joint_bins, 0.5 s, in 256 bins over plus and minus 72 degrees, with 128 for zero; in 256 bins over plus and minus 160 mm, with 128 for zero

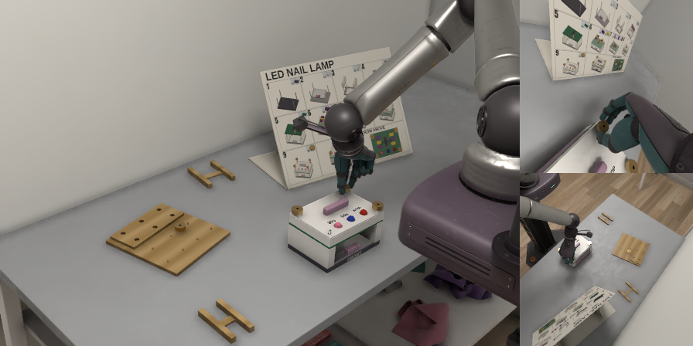R joints 47 73 50 115 62 -75 -35, 469 -122 108, 1 0 -100, 36 -93 0, 20, tips 15 30 124, 24 65 125, 6 65 125, -10 40 66, -21 39 59. Torso joints 813. Base. Camera -356 961 891, 62 -61 -49, -69 -73 3

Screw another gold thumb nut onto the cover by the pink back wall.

120 143 142 89 183 94 178 8 129 137 126 127 123 127 127 123 126 128 128 123 129 128 125 128 128 128 128
